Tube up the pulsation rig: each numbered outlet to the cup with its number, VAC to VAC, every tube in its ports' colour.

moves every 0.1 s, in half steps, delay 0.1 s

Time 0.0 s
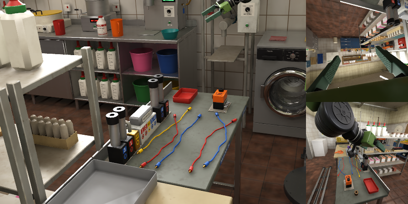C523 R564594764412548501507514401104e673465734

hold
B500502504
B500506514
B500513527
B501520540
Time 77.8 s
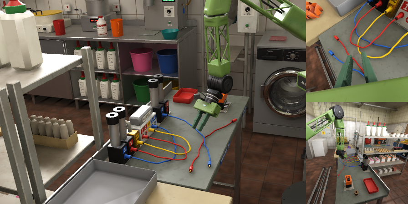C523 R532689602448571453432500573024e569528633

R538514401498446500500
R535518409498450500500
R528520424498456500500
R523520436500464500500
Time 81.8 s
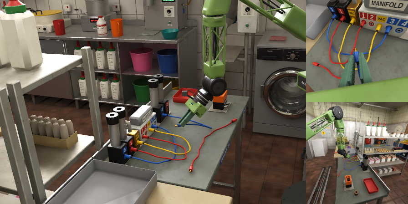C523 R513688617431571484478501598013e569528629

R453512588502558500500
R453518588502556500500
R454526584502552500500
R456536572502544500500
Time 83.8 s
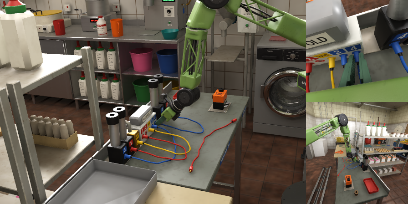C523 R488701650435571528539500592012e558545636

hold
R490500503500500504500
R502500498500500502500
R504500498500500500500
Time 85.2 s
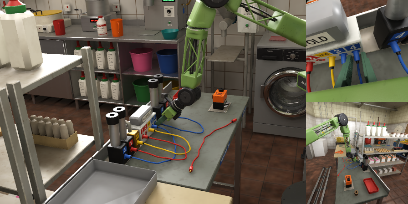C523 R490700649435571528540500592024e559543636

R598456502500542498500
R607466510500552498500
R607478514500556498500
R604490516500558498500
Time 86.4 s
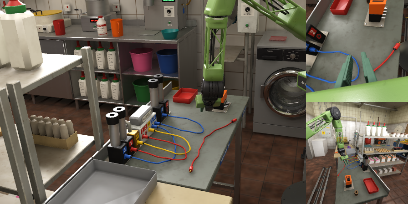C523 R552689656498573568600501502024e572528618

R591510515498558500500
R587514513498556498500
R583518511498556498500
R571520510498550500500
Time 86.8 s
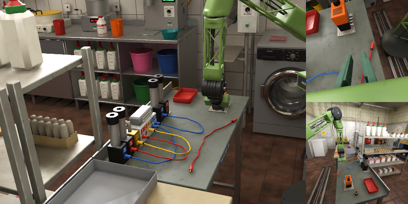C523 R572691659526574562592501461024e570529624

R557520510500542500500
R543520509500532498500
R529516506500522500500
R514510503500512500500
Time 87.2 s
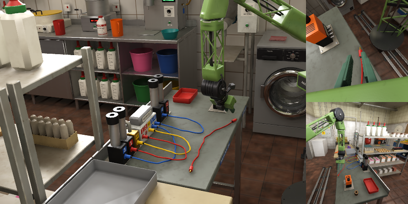C523 R585695661544574551575500434024e566533631

hold
hold
hold
R506522506498504500500
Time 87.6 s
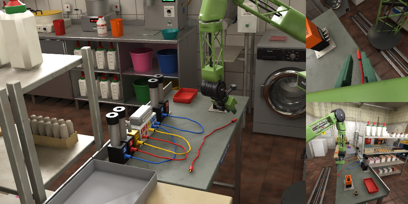C523 R587696662547574548572500430024e565534633

R513544511498506500500
R513554511500506500500
R513552509500506500500
R506544506500504500500
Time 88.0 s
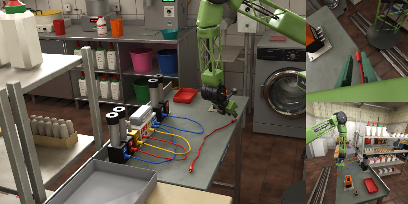C523 R588702663548575546570500428024e560541634

R502532504500502500476
R502516500
hold
hold
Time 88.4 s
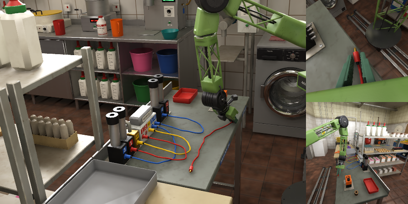C523 R590711664549574545568500426015e556548635

hold
hold
hold
hold
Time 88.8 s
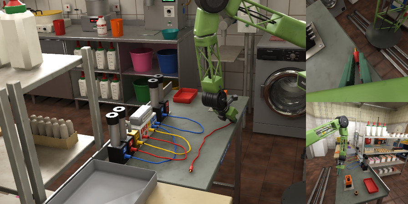C523 R590711664549574545568500426012e556548635

R496474500500496500500
R488448503500488500500
R469436511500474500500
R447440520500458500500
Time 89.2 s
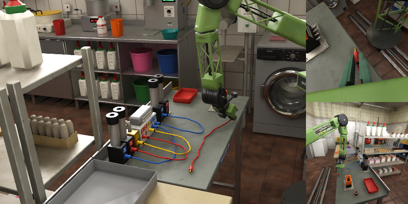C523 R589706664547575547571500429012e559543635

R434452523502448500500
R432466523502446500500
R428480524500446500500
R428486524500444502500
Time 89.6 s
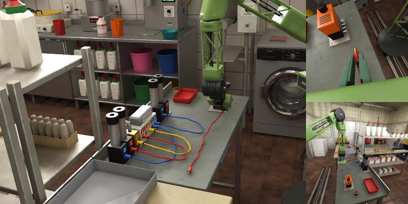C523 R576695669529574560591499458012e566532632

R427488522500444502500
R427490520500444502500
R429494520500444502500
R429496518500444500500
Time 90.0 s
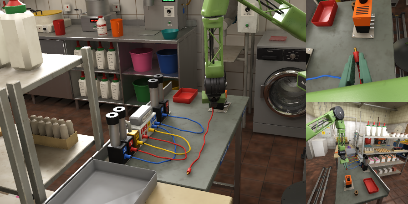C523 R560692674502575567600500498012e568529633

R429500518500444500500
R429500518500444502500
R429502516500444502500
R429504516500444500500
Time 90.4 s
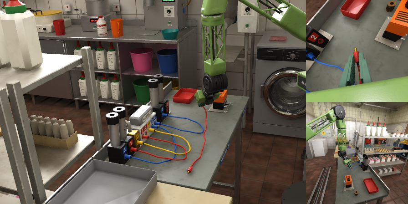C523 R545691678474574562592500539012e567529640

R427508516500444500500
R429510516498446502500
R429514516498446502500
R431518516500450500500
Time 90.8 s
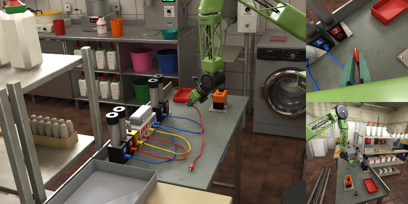C523 R529692681452574547569500572012e565530652

R435528517500458500500
R441534517498466500500
R453534516498478500500
R469528512500490500500
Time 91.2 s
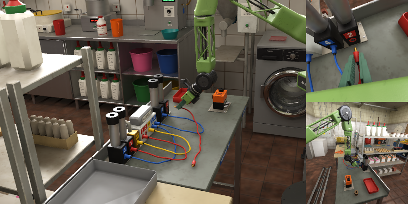C523 R515698684440574529543500590012e562535665

R485518507
R494508502
hold
hold
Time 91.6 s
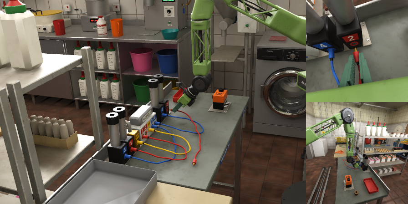C523 R510702686439574526539500592012e560539669

R492502503
R485502507
R481502510
R481500510
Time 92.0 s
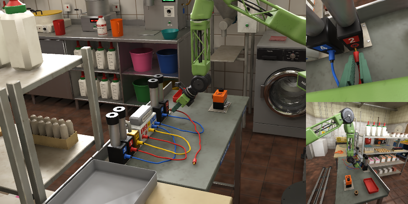C523 R508702687439574527539500592012e559540669

R479500510500498502500
R475498510
R475498510500500504500
R471498512503502508500
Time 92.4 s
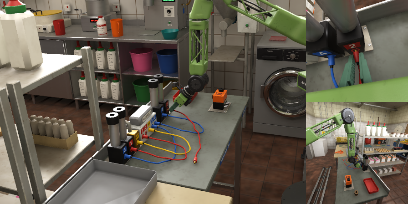C523 R505702688439575526538500592013e559540671

R475498510503500508500
R477498510
hold
hold
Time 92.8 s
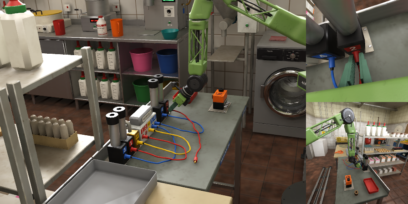C523 R504702688438575526539500592012e559540671

R490500505502500504500
R502500500500500502500
R506500498
hold
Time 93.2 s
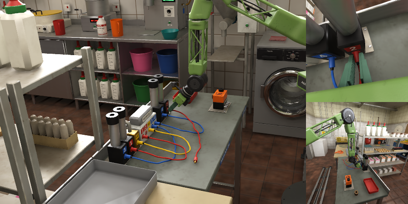C523 R504702688438574526539500592012e559540671

hold
R504500502500500498511
R502500502
hold
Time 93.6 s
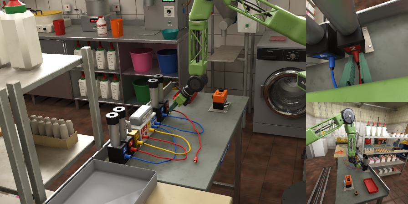C523 R505702688438574526539500592017e559540671

R502498498
R515482489500498500500
R528464474500494500500
R538454443500480500500
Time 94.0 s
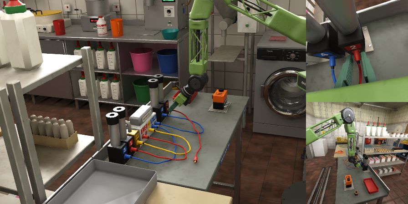C523 R506700687438574525538500593024e560539670

R541456412500466502500
R538466393500456502500
R531476383500448502500
R527486380500446502500
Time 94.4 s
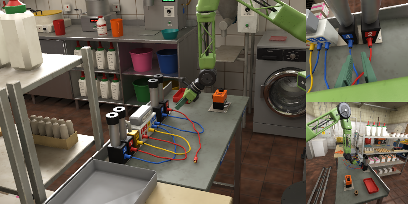C523 R514691670433573511516500599024e566529663

R525492382500446502500
R523496382498444500500
R519496382498444500500
R519498384498446502500
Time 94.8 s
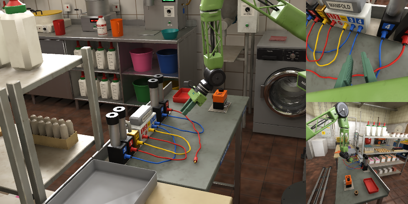C523 R520689645433573484476500597024e567527655

R521500384498446502500
R519502386498444502500
R519504386498444502500
R519508386498444500500
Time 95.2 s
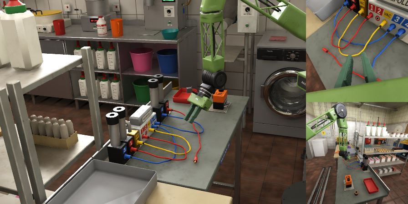C523 R525688619444572458440499580024e567528646

R517512388498446500500
R518514394498448500500
R514516403498450500500
R511518417498456500500
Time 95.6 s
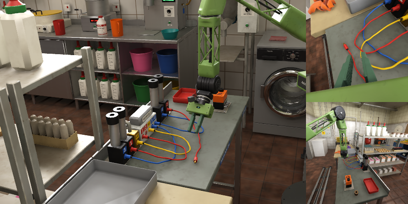C523 R529691595465571439413500550024e566531636

R507520431498464500500
R504518448498472500500
R503516464498480500500
R503508482498488500500
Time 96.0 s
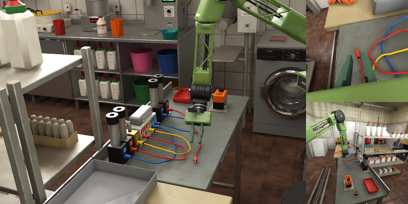C523 R531695580483571431403500524024e564536628

R499504492
hold
R500500500
R500504500
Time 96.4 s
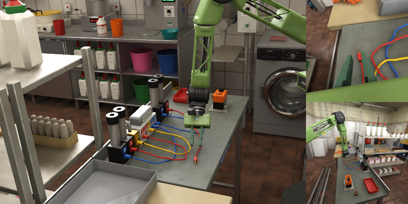C523 R531696577486570430402500519024e563538627

R498522494
R497542486
R495552482500502500500
R495552486
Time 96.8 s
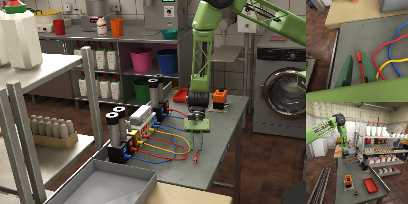C523 R531702575486570430402500519024e561543625

R495546492
R498534496500500500476
R500516498
hold
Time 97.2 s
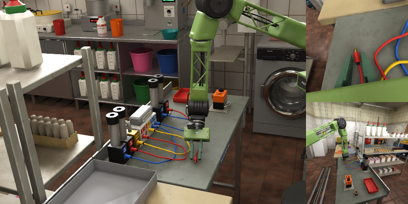C523 R530711574486570430402500520020e557552622

hold
hold
hold
hold
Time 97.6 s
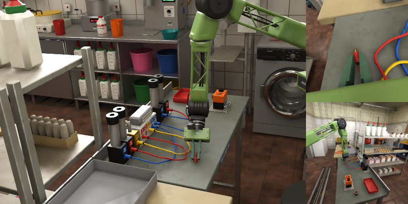C523 R530711574486570430402500520013e556552622

hold
R498474502500504500500
R494446506500510500500
R482430522500526500500
